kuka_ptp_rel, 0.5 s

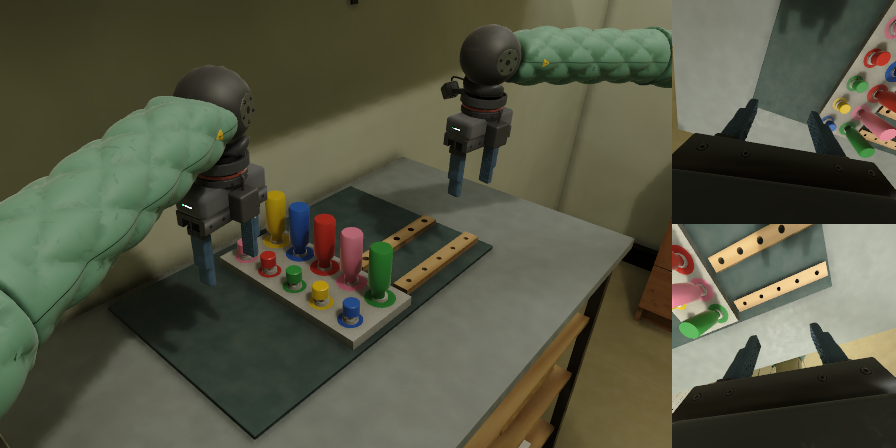R joints 103 59 -90 124 -79 95 -105, 622 -249 197, 0 0 -100, -15 -99 0, 70. L joints 102 45 -91 109 -80 94 -108, 732 172 197, 0 0 -100, 15 -99 0, 70. Torso joints 588. Base. Camera 236 523 610, 57 -64 -51, -74 -67 1

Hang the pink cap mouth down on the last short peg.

END
